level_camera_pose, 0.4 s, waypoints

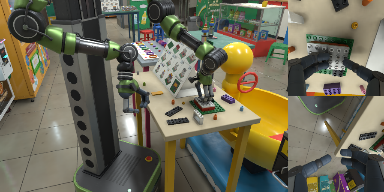R -27 457 751, 43 90 -4, 65 -27 71, 19, tips 0 -19 130, 12 17 131, -12 17 131. L 272 506 922, 0 100 0, -24 0 97, 29, tips 0 24 130, 12 -22 130, -12 -22 130. Base. Camera 542, -2 46 89, 100 3 0
R493614438543590496565473571019t500500500i500500500m500500500 L568626480500600500476500597029t500500500i500500500m500500500 B500500500

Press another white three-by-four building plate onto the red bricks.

R493614438542590496565473571019 L568627481500600500476500597014t500490496i500507498m500507498
